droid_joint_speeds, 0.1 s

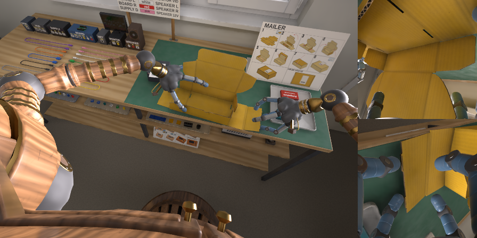R joints 70 60 -96 96 95 -68 -21, 644 -257 806, 4 63 -77, 75 49 45, 80, tips 0 -50 179, 50 0 179, 0 49 179, -49 0 179. L joints 61 70 -104 106 80 -43 -47, 700 134 847, 30 -59 -75, 9 80 -59, 195, tips 0 111 177, 117 0 175, 0 -111 178, -113 0 177. Torso joints 314. Base. Camera 100 17 1543, 50 14 -85, 26 -97 0

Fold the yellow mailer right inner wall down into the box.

[-0.01, -0.08, 0.11, -0.08, 0.19, -0.06, -0.21, 0.59, 0.000, 0.000, 0.000, 0.000, 0.000, 0.000, 0.000, 0.000, 0.000, 0.000, 0.000, 0.000, 0.00, 0.00, 0.00, 0.00, 0.00, 0.00, 0.00, 0.00, 0.000, 0.000, 0.000, 0.000, 0.000, 0.000, 0.000, 0.000, 0.000, 0.000, 0.000, 0.000, 0.001, 0.000, 0.000, 0.00]
